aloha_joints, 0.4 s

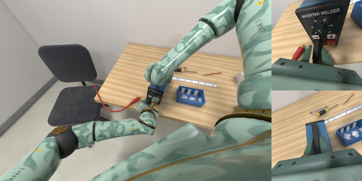R joints -58 139 32 132 84 -107 5, 423 -353 1007, 43 -60 -67, -81 -58 0, 20. L joints 56 -13 -107 84 19 -81 -101, 363 -236 882, 67 -48 -57, -74 -54 -41, 33. Torso joints 377. Camera 121 -35 1406, 55 -27 -79, -45 -90 0
[0.975, -0.232, -1.862, 1.459, 0.337, -1.418, -1.763, 0.30, -1.015, 2.432, 0.567, 2.298, 1.461, -1.860, 0.087, 0.18, 0.377]

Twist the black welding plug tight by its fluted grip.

[1.000, -0.138, -1.797, 1.524, 0.385, -1.174, -1.731, 0.30, -1.007, 2.436, 0.569, 2.310, 1.472, -1.868, 0.098, 0.00, 0.377]
